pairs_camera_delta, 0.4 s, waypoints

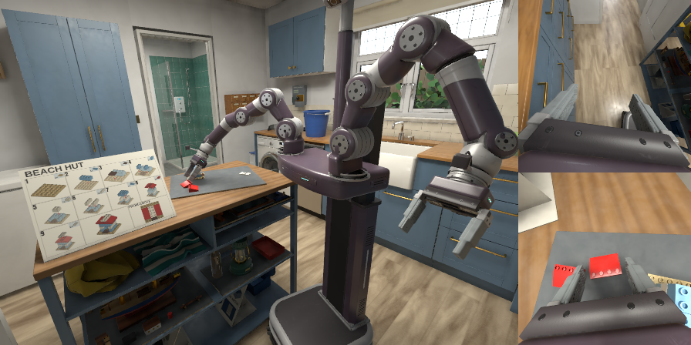R -382 22 1305, -51 86 -9, -54 -24 81, 72. L 340 128 475, -57 82 -5, -41 -23 88, 94. Base. Camera 464, -4 -95 -31

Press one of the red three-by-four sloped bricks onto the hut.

R: position x=+0 y=+16 z=+3 rotation rx=+0.0 ry=-0.5 rz=-0.1 | L: position x=+0 y=+0 z=+0 rotation rx=+0.1 ry=+0.0 rz=+0.1 | base forward=+0 left=+0 turn_left=+0.0
